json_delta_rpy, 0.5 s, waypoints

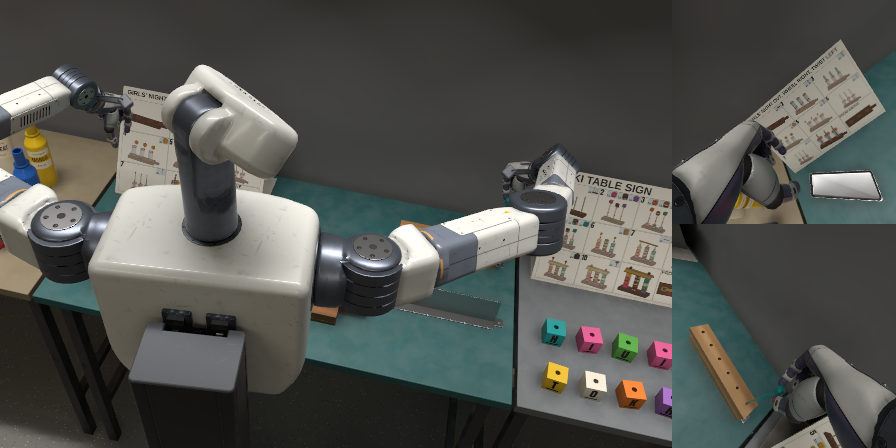R 635 -580 233, 0 0 -100, 96 29 0, 5, tips 15 32 124, 15 60 126, 6 43 74, -10 41 66, -21 39 60. L 622 361 313, 0 0 -100, -99 17 0, 27, tips 15 -18 124, 15 -76 126, 7 -44 74, -10 -40 66, -21 -39 59. Base. Camera -561 -174 1281, 71 1 -71, 8 -99 7

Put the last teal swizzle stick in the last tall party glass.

{"right": {"position": {"x": 0.0, "y": 0.0, "z": 0.1}, "grip": 0.00, "thumb": {"thumb_x": 0.9, "thumb_y": 7.8, "thumb_z": -1.5}, "index": {"index_x": 1.6, "index_y": -8.5, "index_z": -2.4}, "middle": {"middle_x": 0.0, "middle_y": 0.0, "middle_z": -3.0}, "ring": {"ring_x": 0.0, "ring_y": 0.0, "ring_z": -3.0}, "little": {"little_x": 0.5, "little_y": 0.0, "little_z": -3.1}}, "left": {"thumb": {"thumb_x": 0.1, "thumb_y": 0.3, "thumb_z": 0.0}, "index": {"index_x": 0.0, "index_y": -0.6, "index_z": 0.0}, "middle": {"middle_x": 0.0, "middle_y": 0.1, "middle_z": -0.7}, "ring": {"ring_x": 0.0, "ring_y": 0.0, "ring_z": 0.1}, "little": {"little_x": 0.2, "little_y": 0.0, "little_z": 0.0}}}
